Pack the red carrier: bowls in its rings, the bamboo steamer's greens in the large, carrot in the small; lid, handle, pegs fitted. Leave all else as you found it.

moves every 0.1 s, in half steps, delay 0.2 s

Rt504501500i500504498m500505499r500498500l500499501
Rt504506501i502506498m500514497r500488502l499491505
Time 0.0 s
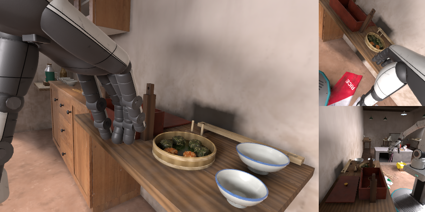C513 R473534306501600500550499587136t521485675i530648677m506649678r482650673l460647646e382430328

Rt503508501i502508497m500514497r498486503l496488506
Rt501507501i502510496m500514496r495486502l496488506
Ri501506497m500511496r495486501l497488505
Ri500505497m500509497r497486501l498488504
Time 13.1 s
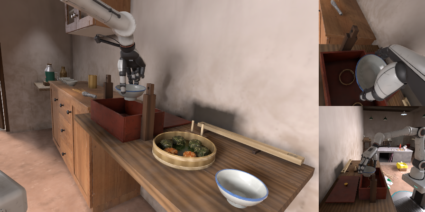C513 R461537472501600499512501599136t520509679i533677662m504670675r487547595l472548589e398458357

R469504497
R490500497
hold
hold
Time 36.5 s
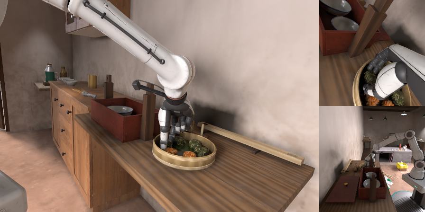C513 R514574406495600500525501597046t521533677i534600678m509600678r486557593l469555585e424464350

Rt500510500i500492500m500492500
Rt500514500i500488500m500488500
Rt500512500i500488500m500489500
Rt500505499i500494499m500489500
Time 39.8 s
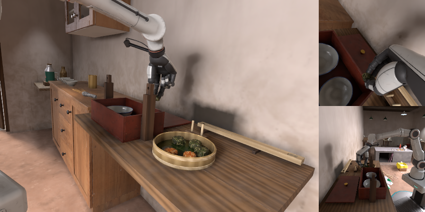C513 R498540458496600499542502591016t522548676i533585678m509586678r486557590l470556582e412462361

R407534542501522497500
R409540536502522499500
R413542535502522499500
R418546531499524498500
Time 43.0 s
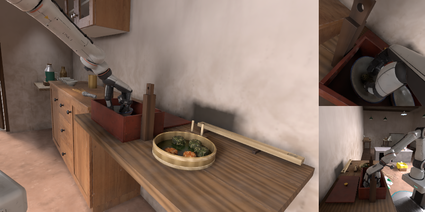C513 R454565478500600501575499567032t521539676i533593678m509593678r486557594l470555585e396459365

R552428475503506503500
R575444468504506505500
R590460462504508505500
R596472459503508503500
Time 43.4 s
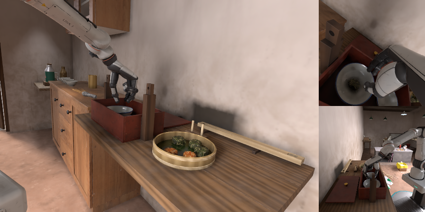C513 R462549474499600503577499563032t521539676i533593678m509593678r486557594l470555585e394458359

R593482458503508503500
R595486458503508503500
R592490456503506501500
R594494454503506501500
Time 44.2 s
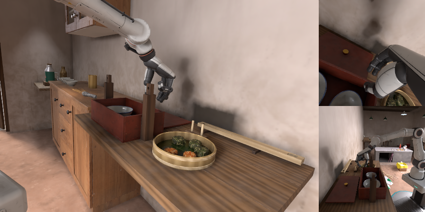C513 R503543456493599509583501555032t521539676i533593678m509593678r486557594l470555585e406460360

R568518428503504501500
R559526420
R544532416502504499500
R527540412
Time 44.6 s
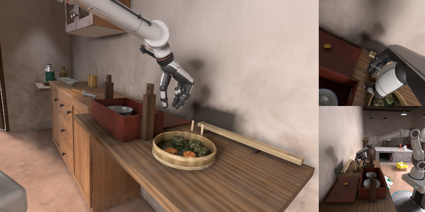C513 R520547442492599511585501553032t521539676i533593678m509593678r486557594l470555585e413462359

R514546410
R503546417500502500500
R495540435
R493530455
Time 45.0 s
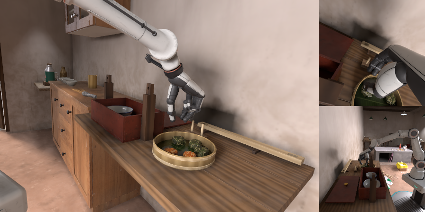C513 R526556423492599512586500552032t521539676i533593678m509593678r486557594l470555585e415461354

R494512481
hold
hold
hold
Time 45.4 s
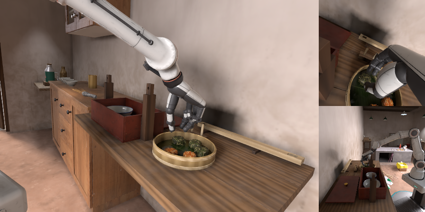C513 R525561415492599512586500551032t521539676i533593678m509593678r486557594l470555585e414461351

hold
hold
R496498501
hold
hold
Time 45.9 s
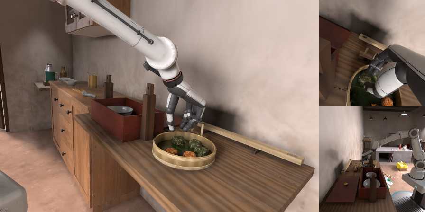C513 R525561415492599512586501551032t521539676i533593678m509593678r486557594l470555585e414461351

hold
R497516499t500496500i500504500m500505500
R497534499t500490500i500510500m500510500
R497544499t500490500i500510500m500510500
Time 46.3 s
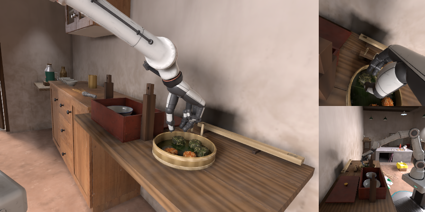C513 R525561415492599512586501551032t521539676i533593678m509593678r486557594l470555585e414461351

R499540498
R499538498
R497532499
R497520499
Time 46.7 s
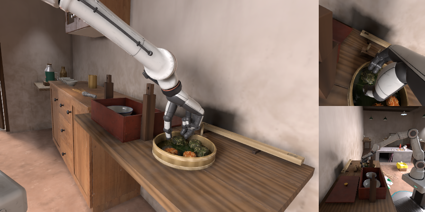C513 R525570415492599512586501551053t521529676i533604678m509604678r486557594l470555585e417462352

hold
hold
Rt500501500
Rt500506500i500494500m500495501
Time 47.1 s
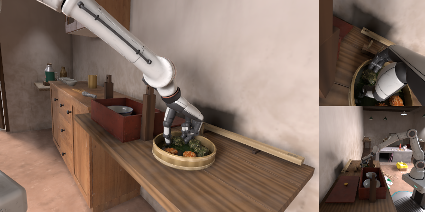C513 R525574415493599512586500551054t521529676i533604678m509603677r486557594l470555585e418463353

Rt500512500i500488500m500490501
Rt500511500i500488500m500489500
Rt500510500i500488500m500488500
Rt500510500i500489500m500488500
Rt500510500i500494500
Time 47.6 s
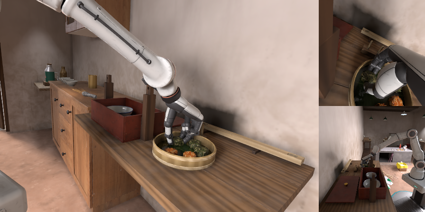C513 R525574415493599512586500551034t521539677i533594678m509595678r486557594l470555585e418463353

Rt500504500i500495499m500495500
Rm500499500
Rt500503499i500496499m500498500r500500499l500500499
Rr500500498l500500498
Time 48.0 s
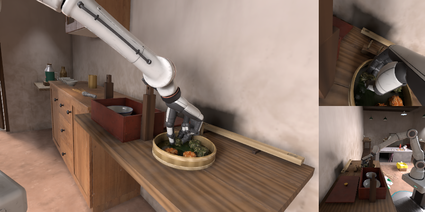C513 R525574415493599512586500551019t521545677i534585678m509586678r486557594l470555585e418463353

R495498498r500500497
R495488498l501501498
R497474499
R500460500
R500458500
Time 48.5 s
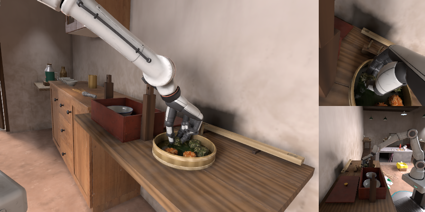C513 R524572415492599512586501551016t521546677i534583678m509585678r486557591l470556582e418462353

R500466500
R497480499
R497490499
hold
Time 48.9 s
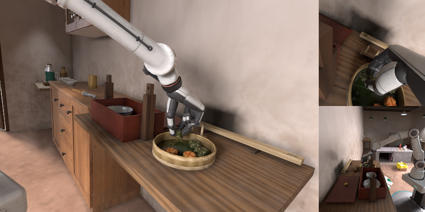C513 R525565415492599512586500551016t521546677i534583678m509585678r486557591l470556582e415461352

hold
R497496503
R489476522
R480452542
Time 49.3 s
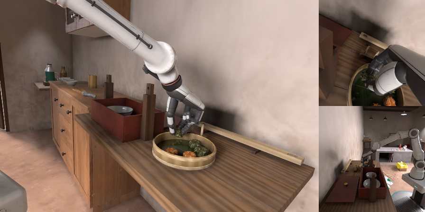C513 R524564415492599512586501551016t521546677i534583678m509585678r486557591l470556582e415461352

R480436564497498499500
R484434579497496499500
R483440587i500498500
R474446590499496498500
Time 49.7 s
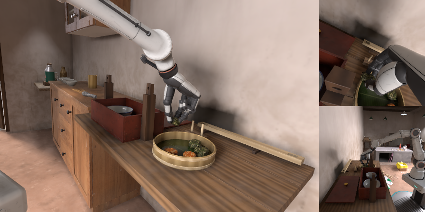C513 R521554426493599511585501552016t521546677i534583678m509585678r486557591l470556582e412460353

R456456589499496498500
R440468582499496498500t501503499m500498499
R422478574499494496500
R413488563497492497500
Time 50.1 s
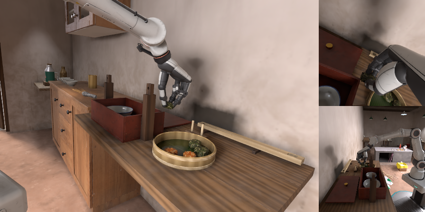C513 R514544445493599509584501554015t521547677i534582678m509585678r486557591l470556582e411461358

R403498554497492499500
R402506546499494498500
R398512541499494498500
R398518537497492497500
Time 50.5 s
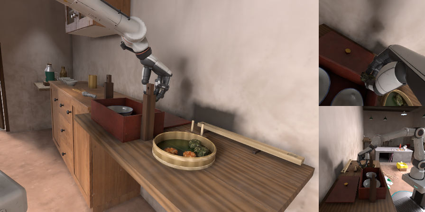C513 R495542459495600506582500558014t521547676i534582678m509584678r486557591l470556582e404459359

R401526533495492498500
R402532531496492500500
R406544529497492499500
R415552525497492499500
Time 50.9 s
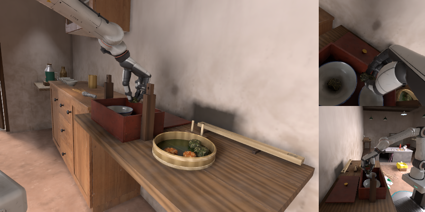C513 R473547467498600503579500562014t521547676i534582678m509584678r486557591l470556582e397457357

R438564516497492499500
R467566509
R486560502499498503500
R496546500
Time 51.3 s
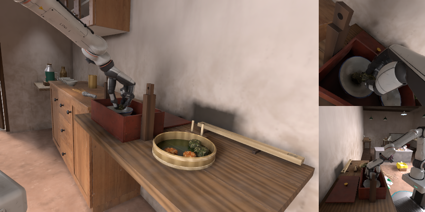C513 R457560472501600500575499566014t522547676i534582678m509584678r486557591l470556582e394457359

R499524498
hold
hold
hold
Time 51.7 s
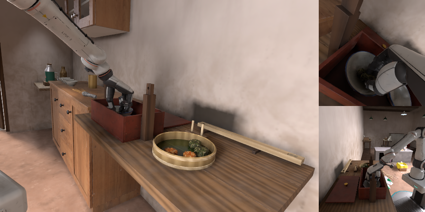C513 R456568473499600500575501566014t522547676i534582678m509584678r486557591l470556582e395458362

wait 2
R501500497
R503500497
hold
Rt500502500
hold
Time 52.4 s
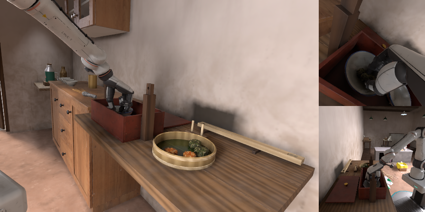C513 R457568472499600500575501566014t522548676i534582678m509584678r486557591l470556582e395458362

hold
Rt500501500i499500500m499500500
Rt500498500i500505500m500504500r500500501l500499501
Rt500494500i500510500m500508500r500500503l500499502
Rt500493500i500511500m500509500l500500502
Rt500494500l501500502
hold
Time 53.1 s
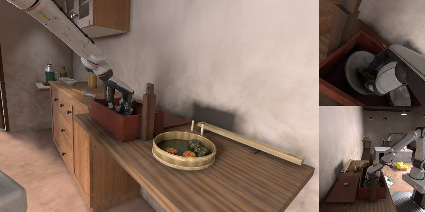C513 R457568472499600500575501566024t521543677i534589678m509590678r486557593l469555583e395458362

hold
Rt500498500
R499486498
R499462498
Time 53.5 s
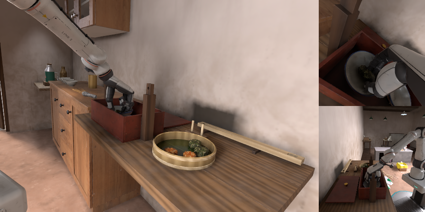C513 R457568472499600500575501566032t521540677i534594678m509594678r486557594l470555585e395458362

R514438497502496499500
R538428491500490500500
R563432485498484501500t500501500
R581440482501480502500
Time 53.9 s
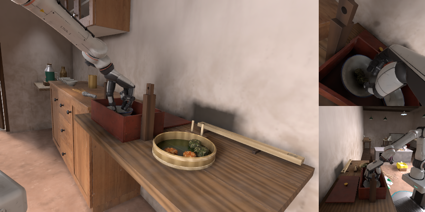C513 R459559472500600500573500568034t521539677i534594678m509594678r486557594l470555585e394458360

R592450476501480502500
R595460468501480502500
R597466463501478502500
R596472459501478502500
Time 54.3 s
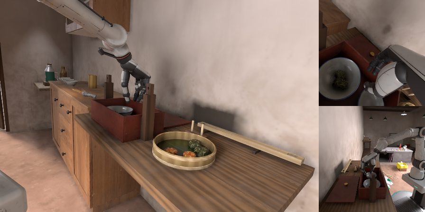C513 R476547468498600500562501578033t521539677i534594678m509594678r486557594l470555585e398458359

R594478454500480500500
R593486448500482500500
R586494442501482502500
R586502435500482500500
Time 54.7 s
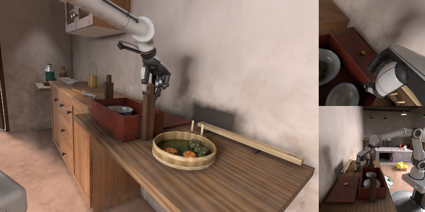C513 R497541459496600500549502587033t521540677i534594678m509594678r486557594l470555585e408461361

R579508429500484500500
R575514425498486501500
R566518422498488501500
R560524420500490500500
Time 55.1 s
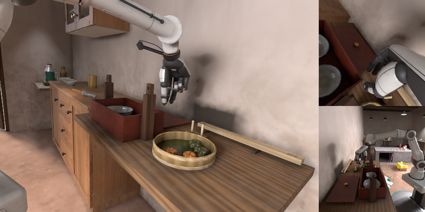C513 R516542444495600500537502593033t521540677i534594678m509594678r486557594l470555585e420465361

R557528417501492502500
R553530412498492501500
R548534410498492501500
R542534412
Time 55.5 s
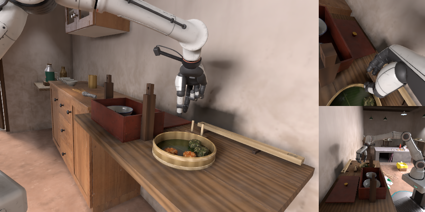C513 R529548427495600499529502596033t521540677i534594678m509594678r486557594l470555585e431470358

R540536411500496500500
R536536408
R529534417498498501500
R521526435
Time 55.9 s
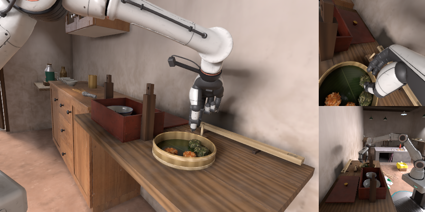C513 R539556407494600500525502597033t521540677i534594678m509594678r486557594l470555585e439474353

R511516459
R501506482
R499500496
hold
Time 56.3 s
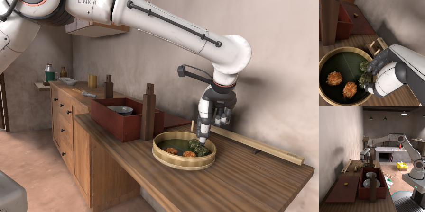C513 R544561395494600499525502597033t521540677i534594678m509594678r486557594l470555585e443478348

hold
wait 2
R496496500
R494496500
hold
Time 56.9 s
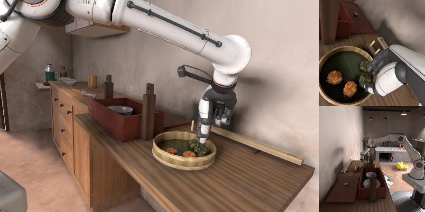C513 R544562395494600499525503597033t521540677i534594678m509594678r486557594l470555585e443478348

hold
hold
R497514499t500494500i500505500m500505500
R499532498t500493500i500507500m500507500
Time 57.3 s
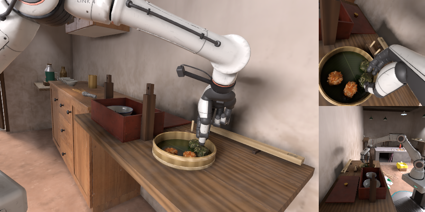C513 R543561395494600499525503597033t521540677i534594678m509594678r486557594l470555585e443477348

R499540498
R498538501502500499500i500502500
R498534501
R499530498
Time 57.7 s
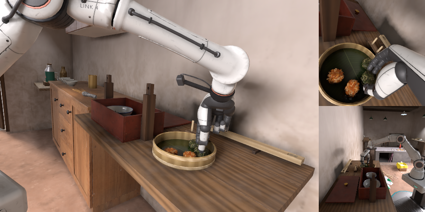C513 R543568395494600499525503597046t521533677i534601678m509601678r486557594l470555585e444478348

R497518499
hold
hold
Rt500506500i500494500m500495501
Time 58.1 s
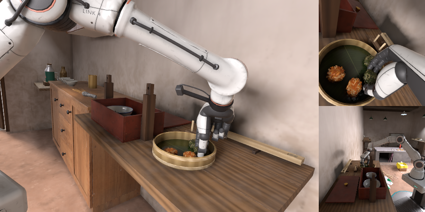C513 R543574395494600500525502597046t521533677i534600678m509600677r486557594l470555585e446480348

Rt500512500i500488500m500490501
Rt500512500i500487500m500488500
Rt500512500i500488500m500487500
Rt500502499i500498499m500498499r500500499l500500499
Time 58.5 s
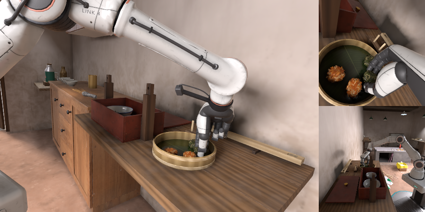C513 R543573395495600500525502597031t521540677i534592678m509594678r486557594l470555585e446480348

Rt500503499i500498499m500498499r500500498l500500498
R497496499t500504499i500497499m500498499r500500497
R497484499l500500498
R497472499
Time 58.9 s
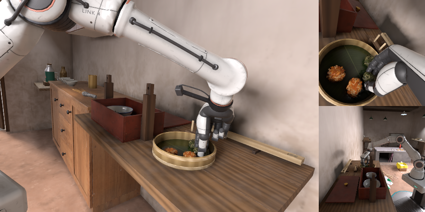C513 R543574395494600500525502597023t521544677i534587678m509588677r486557592l470555583e446480348

R497460499
R498458501
R498464501i499499500
R497478499
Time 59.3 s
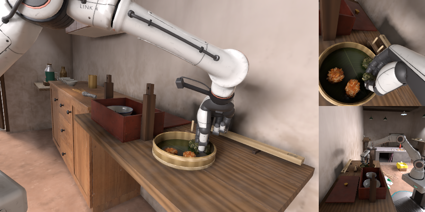C513 R543568395494600499525502597019t521545677i534585678m509587678r486557591l469555582e444478348

R497488499
Rr500501499
R498498501
hold
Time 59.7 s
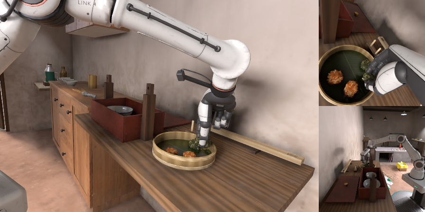C513 R543564395494600499525502597019t521546677i534585678m509587678r486557591l469555582e444478348

hold
R481476518499504498500
R464456538499508498500
R453442560501510497500
R454444572501512497500
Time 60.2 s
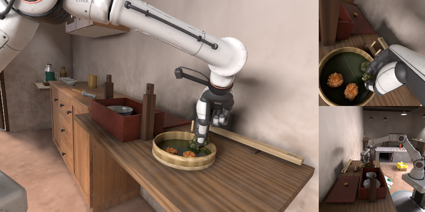C513 R541561398495600499527502596019t521546677i533585678m509587678r486558590l469555582e442476348

R454450583499514498500
R454458585499514498500
R455462591501514497500
R453466592503514497500
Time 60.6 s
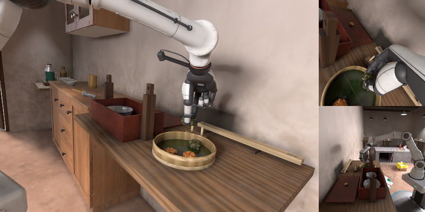C513 R532550414496600499536502593018t521546677i533585678m509587678r486558590l469555582e430469352

R448472592501514497500
R445476589501512497500
R439482585501512497500
R435488580501512497500
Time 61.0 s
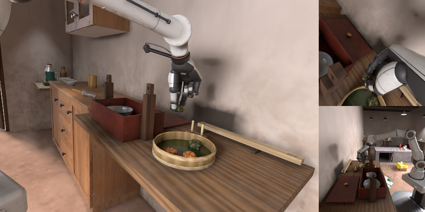C513 R521544434497600500546502589018t521546677i533585678m509587678r486558590l469555582e422465357

R427490581503510497500
R424494574503510497500
R418500565502508499500
R412506561502508499500
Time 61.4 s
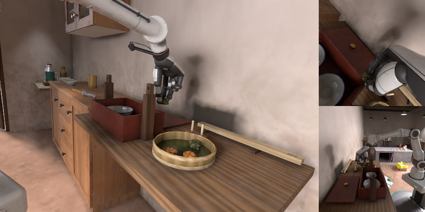C513 R507542452499600500554500584018t521546677i533585678m509587678r486558590l469555582e413462360

R410510555502506499500
R407512552502506499500
R406518546
R404522541500504500500
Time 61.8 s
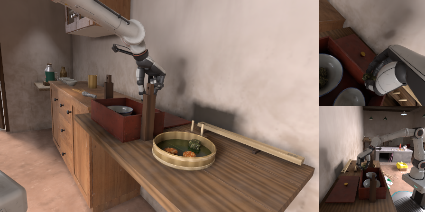C513 R488544466500600501559499581018t521546677i533585678m509587678r486558590l469555582e405460361

R405526536
R404528534501502502500
R404536530
R410544523
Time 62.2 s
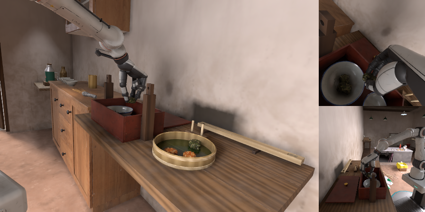C513 R467549475501600500561499579018t521546677i533585678m509587678r486558590l469555582e398458361

R429548516
R452550510
R475550503
R493542499
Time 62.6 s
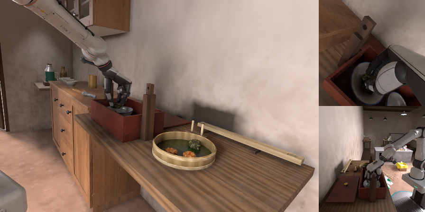C513 R450559480501600500561499579018t521546677i533585678m509587678r486558590l469555582e395458362

R501524497
hold
hold
hold
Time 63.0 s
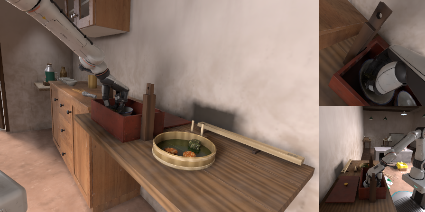C513 R448567481500600500561500579018t521546677i533585678m509587678r486558590l469555582e395459365

hold
hold
R503498497
hold
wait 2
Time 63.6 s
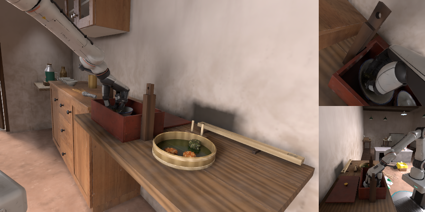C513 R449567480500600500561500579018t521546677i533585678m509587678r486558590l469555582e395459364

Rt501501500i500500499
Rt500498500i500504500m500503500r500500502l501500501
Rt500494500i500508500m500507500r500500503l501500502
Rt500493499i500508500m500507500l501500503
R499498498500502500500t500494500r500499502l500500502
Rt500497500
